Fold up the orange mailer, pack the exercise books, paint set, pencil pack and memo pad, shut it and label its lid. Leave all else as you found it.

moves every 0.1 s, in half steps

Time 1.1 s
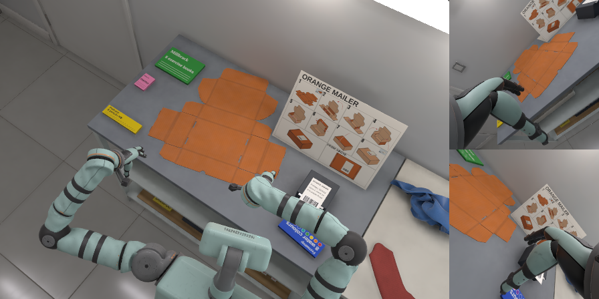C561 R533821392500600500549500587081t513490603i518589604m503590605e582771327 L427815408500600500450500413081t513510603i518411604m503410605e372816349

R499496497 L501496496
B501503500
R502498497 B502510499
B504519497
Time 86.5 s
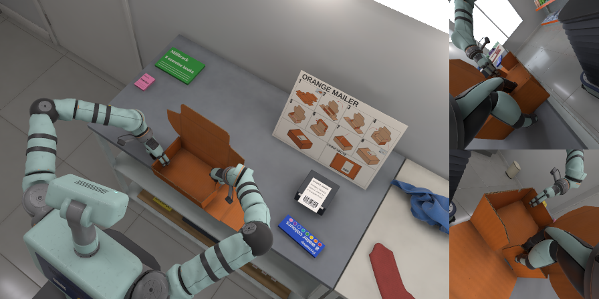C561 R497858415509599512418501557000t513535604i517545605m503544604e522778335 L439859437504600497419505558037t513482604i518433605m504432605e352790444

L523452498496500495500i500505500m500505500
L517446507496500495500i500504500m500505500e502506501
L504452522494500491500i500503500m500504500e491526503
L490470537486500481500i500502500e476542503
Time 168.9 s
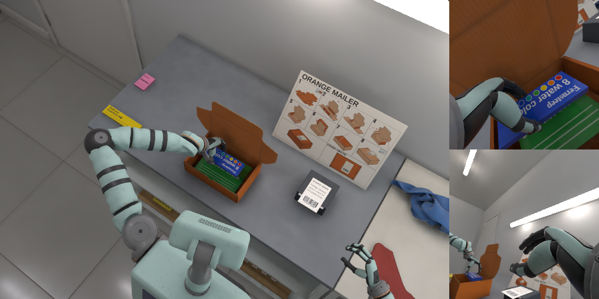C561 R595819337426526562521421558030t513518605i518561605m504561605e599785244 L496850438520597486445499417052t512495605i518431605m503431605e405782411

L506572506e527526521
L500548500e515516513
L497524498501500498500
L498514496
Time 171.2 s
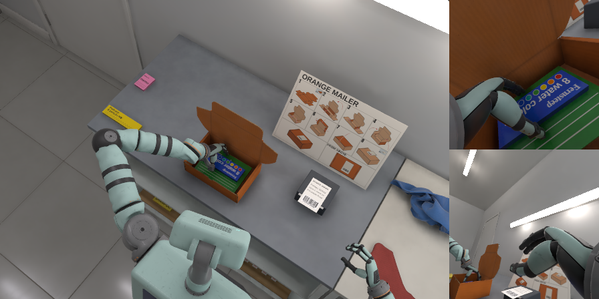C561 R595819337426526562521421558030t513518605i518561605m504561605e599785244 L497862438520597486444500417077t512504605i518417605m503412605e408787414

L496454495m500502500
L490416491m500504501
L474406485m500504501
L455418484501500503500
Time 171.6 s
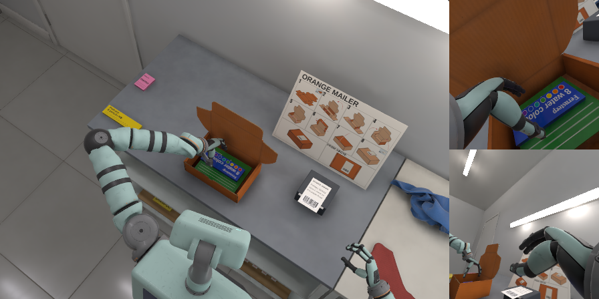C561 R595819337426526562521421558030t513518605i518561605m504561605e599785244 L494848437521597487445500417076t512505605i518417605m503416605e402782409

L429456498503502507500
L411494515506502509500
L403510522506500509500
L402516523505500511500
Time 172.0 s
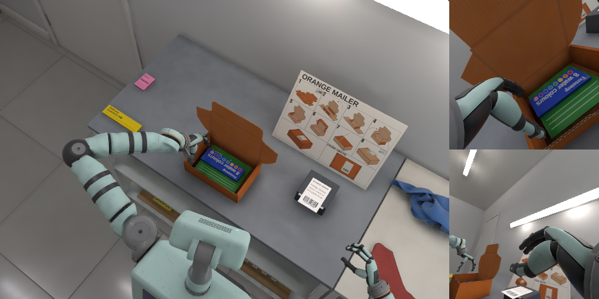C561 R595819337426526562521421558030t513518605i518561605m504561605e599785244 L476844439515598490444500417075t512505605i518417605m503417605e389781399

L402518523507502512500
L403518522507502512500
L403516522507500512500
L403516522507500512500e469512460
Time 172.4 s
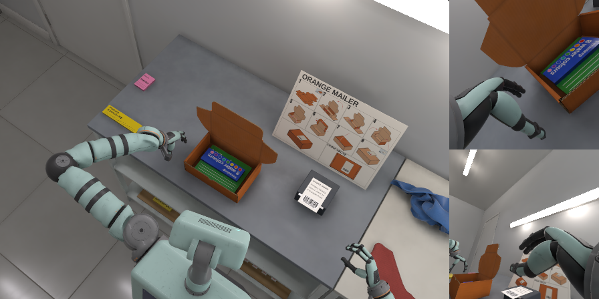C561 R595819337426526562521421558030t513518605i518561605m504561605e599785244 L454848445507600495443500418075t512505605i518417605m503417605e379782388

L402518523508500510500e474514463
L411516522506500509500
L444510511503500507500
L482500502
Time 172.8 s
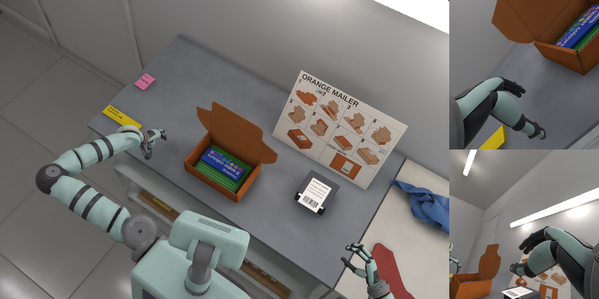C561 R595819337426526562521421558030t513518605i518561605m504561605e599785245 L437852449501600499443500418075t512505605i518417605m503417605e374784381

hold
hold
hold
hold
L499498497
